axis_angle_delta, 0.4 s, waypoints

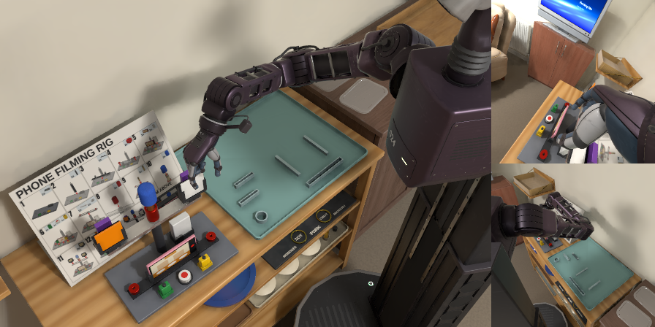R 494 -138 304, -10 21 -97, 89 46 1, 31, tips 12 9 105, 13 70 105, 6 36 62, -8 34 56, -18 33 50. Base. Camera 520 579 1184, -11 -64 -76, -98 17 -1

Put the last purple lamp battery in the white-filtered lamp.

position: -0.9 1.7 0.5; rotation: 0.86 0.11 -0.51 0.8; gripper: 3.1; thumb: 0.0 0.0 0.0; index: 0.0 0.1 0.0; middle: 0.0 0.0 0.0; ring: 0.0 0.0 0.0; little: 0.0 0.0 0.0
base: 0.0 0.0 0.0
